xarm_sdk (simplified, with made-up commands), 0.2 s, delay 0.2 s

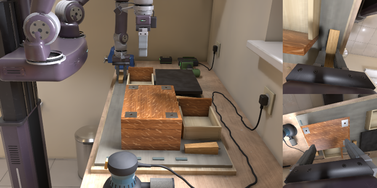R 392 -132 338, 0 0 -100, 0 100 0, 94. L 274 390 48, 0 0 -100, -100 1 0, 29. Base. Camera 390 -1136 589, 0 92 -39, 100 1 1
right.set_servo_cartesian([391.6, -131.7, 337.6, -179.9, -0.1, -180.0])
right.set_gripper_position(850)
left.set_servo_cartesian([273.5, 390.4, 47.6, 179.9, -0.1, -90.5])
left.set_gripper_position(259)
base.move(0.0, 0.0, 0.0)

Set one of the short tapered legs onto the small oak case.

right.set_servo_cartesian([393.5, -115.1, 343.5, -186.7, 4.1, -164.2])
left.set_servo_cartesian([273.9, 391.6, 71.0, 179.9, -0.1, -90.5])
left.set_gripper_position(171)
base.move(-0.1, 0.1, 0.0)
